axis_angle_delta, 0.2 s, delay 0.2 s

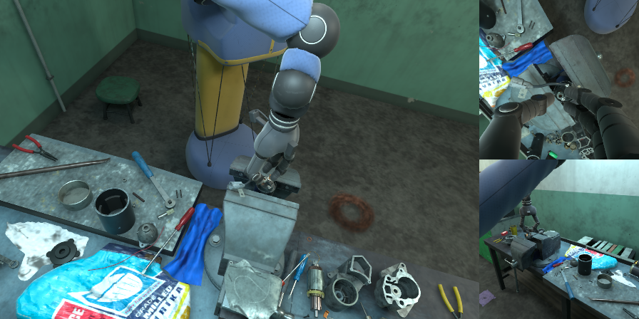R 815 -446 301, 1 0 -100, -13 99 0, 16, tips 0 -20 176, 15 19 178, -15 19 178. Camera 1108 -788 861, -49 42 -76, 51 85 13

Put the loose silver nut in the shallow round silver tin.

position: 0.0 -0.1 -1.3; gripper: 1.3; thumb: 0.0 0.1 0.0; index: 0.0 -0.2 0.0; middle: 0.0 -0.2 0.0
